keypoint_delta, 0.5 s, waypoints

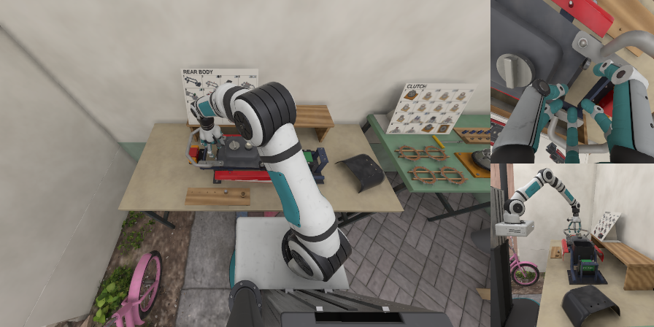R -161 676 553, 4 100 7, -92 1 39, 33, tips 0 -24 147, 61 -19 147, 14 20 147, -14 20 146, -24 -8 147. Base. Head 0 57. Camera 906, 0 84 54, 100 0 0

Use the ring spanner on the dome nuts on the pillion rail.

R511500466491500485492500454i500500500m500501500r500500500l500500500
